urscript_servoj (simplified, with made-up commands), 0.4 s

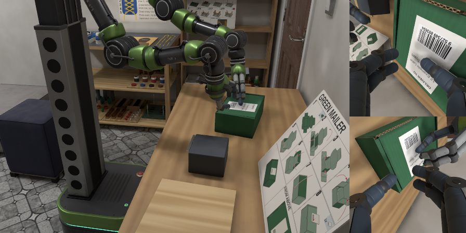R joints 19 24 80 9 -101 -79, 642 -284 954, 36 67 -65, 29 58 76, 23, tips 0 -25 148, 12 15 147, -12 15 147. L joints -26 48 31 5 -67 -65, 684 -183 917, 11 -76 -64, 10 65 -76, 32, tips 0 28 146, 12 -21 147, -12 -21 146. Torso joints 694. Base. Camera 633 -1299 1378, -16 88 -44, 98 18 -1
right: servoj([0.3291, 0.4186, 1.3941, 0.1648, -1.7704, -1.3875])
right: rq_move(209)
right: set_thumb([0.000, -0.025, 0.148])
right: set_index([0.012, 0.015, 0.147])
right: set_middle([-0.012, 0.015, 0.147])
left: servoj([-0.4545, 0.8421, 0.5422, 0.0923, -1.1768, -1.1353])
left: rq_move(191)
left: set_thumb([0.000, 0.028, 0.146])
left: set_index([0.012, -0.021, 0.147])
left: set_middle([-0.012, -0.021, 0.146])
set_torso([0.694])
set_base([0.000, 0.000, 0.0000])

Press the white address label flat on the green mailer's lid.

right: servoj([0.4646, 0.4013, 1.5065, 0.1748, -1.8887, -1.5053])
right: rq_move(227)
right: set_thumb([0.000, -0.016, 0.146])
right: set_index([0.012, 0.015, 0.146])
left: servoj([-0.5163, 0.8185, 0.5108, -0.0957, -0.9376, -0.8728])
left: rq_move(193)
left: set_thumb([0.000, 0.027, 0.146])
left: set_index([0.012, -0.022, 0.147])
set_base([0.000, 0.000, 0.0003])
